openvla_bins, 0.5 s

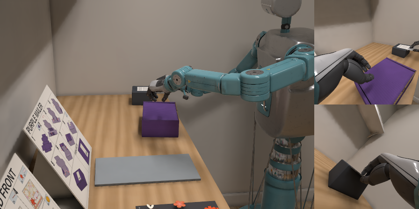R -2 -87 1959, -81 42 41, -50 -86 -12, 4, tips 15 36 125, 21 56 126, 4 55 127. L 10 -27 1525, 4 58 81, 94 24 -22, 18, tips 15 -30 125, 21 -63 125, 4 -64 125. Base. Camera 627, 2 -95 -32

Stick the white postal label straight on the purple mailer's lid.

128 127 127 128 128 128 0 129 137 125 127 121 125 128 127 126 128 128 128 128 128 128 49 128 128 128 128 128 128 128 128 128 128 128 128
